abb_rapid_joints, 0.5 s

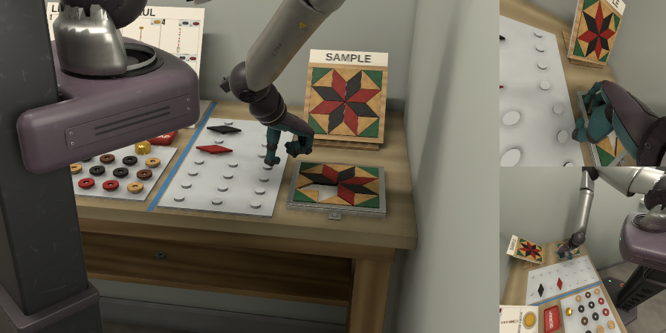R joints 28 82 38 115 24 -53 -54, 475 78 28, -1 0 -100, 100 -1 -1, 21, tips 17 22 106, 17 72 107, 6 43 74, -10 41 66, -21 39 60. Torso joints 896. Base. Camera -315 -735 608, 57 68 -46, 76 -65 0
MoveAbsJ [27.6,81.8,38.2,114.6,24.1,-52.9,-53.7], vmax, fine, tool0;
g_MoveTo 21.4;
Set_thumb [16.9,21.6,106.3];
Set_index [17.0,72.5,107.4];
Set_middle [6.4,43.5,74.2];
Set_ring [-9.6,40.6,65.8];
Set_little [-21.1,38.7,59.7];
Set_torso [895.6];
Set_base [0.0,0.0,0.0];

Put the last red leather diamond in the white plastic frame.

MoveAbsJ [11.4,86.5,43.7,113.1,28.3,-60.3,-56.2], vmax, fine, tool0;
g_MoveTo 21.0;
Set_middle [6.4,43.5,74.3];
Set_ring [-9.6,40.7,65.9];
Set_little [-20.9,38.6,59.7];
Set_torso [894.8];
Set_base [-0.1,0.0,0.0];
